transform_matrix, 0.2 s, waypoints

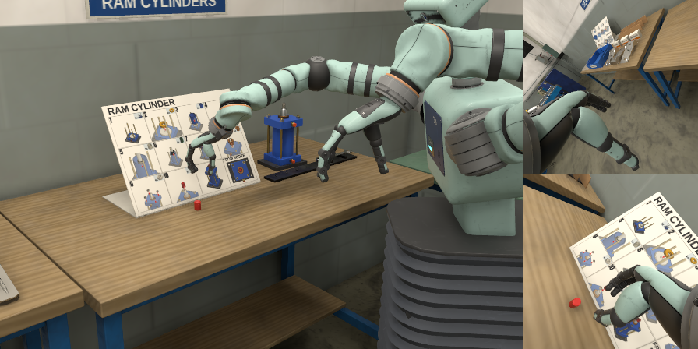R 674 -123 105, -1 0 -100, 94 -35 -1, 36, tips 13 15 104, 18 64 105, 3 63 105. L 328 437 308, 0 0 -100, -94 -35 0, 81, tips 13 10 103, 18 -89 104, 3 -90 105. Base. Camera 400 1237 576, 8 -94 -33, -100 -9 1
right matrix: 0.346 0.938 -0.013 0.674 0.938 -0.346 -0.001 -0.123 -0.006 -0.012 -1.000 0.105; gripper: 0.036; thumb: 0.013 0.015 0.104; index: 0.018 0.064 0.105; middle: 0.003 0.063 0.105
left matrix: 0.347 -0.938 0.002 0.328 -0.938 -0.347 0.001 0.437 0.000 -0.002 -1.000 0.308; gripper: 0.081; thumb: 0.013 0.010 0.103; index: 0.018 -0.089 0.104; middle: 0.003 -0.090 0.105
base: 0.000 0.000 0.000

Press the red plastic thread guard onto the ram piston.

right matrix: 0.279 0.960 -0.005 0.684 0.960 -0.279 -0.003 -0.108 -0.005 -0.004 -1.000 0.078; gripper: 0.035; index: 0.017 0.063 0.105; middle: 0.003 0.062 0.105
left matrix: 0.340 -0.941 -0.001 0.328 -0.941 -0.340 0.000 0.436 0.000 0.001 -1.000 0.308
base: 0.000 0.000 0.001
